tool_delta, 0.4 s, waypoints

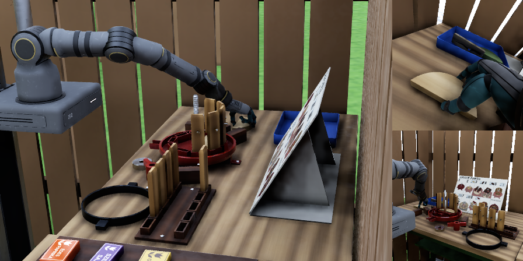R 137 654 1814, 14 91 40, 95 0 -32, 34, tips 12 6 105, 12 70 105, 5 36 62. Base. Camera 670, -1 35 94, 100 4 0

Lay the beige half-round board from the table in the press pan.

R500500500500500500483t502517499i502484498m500500496 B500500500
